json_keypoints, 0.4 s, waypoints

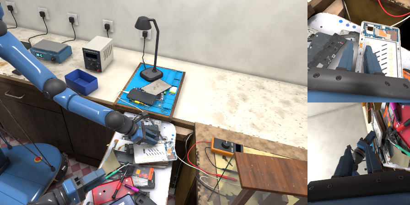R 727 -118 135, 59 80 -2, -4 1 -100, 30. L 849 156 62, 69 32 -65, 41 -91 -2, 26. Camera 960 -459 838, -15 74 -66, 96 27 8
{"right": {"points": [656.1, -214.3, 137.2, 728.3, -118.0, 160.3, 726.4, -117.6, 110.2]}, "left": {"points": [766.0, 116.8, 140.2, 858.2, 134.7, 62.0, 839.1, 176.8, 62.8]}}

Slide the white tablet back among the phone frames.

{"right": {"points": [656.1, -214.2, 137.2, 728.3, -117.9, 160.3, 726.4, -117.5, 110.2]}, "left": {"points": [751.6, 117.3, 176.9, 843.5, 135.9, 98.7, 824.1, 177.8, 99.5]}}
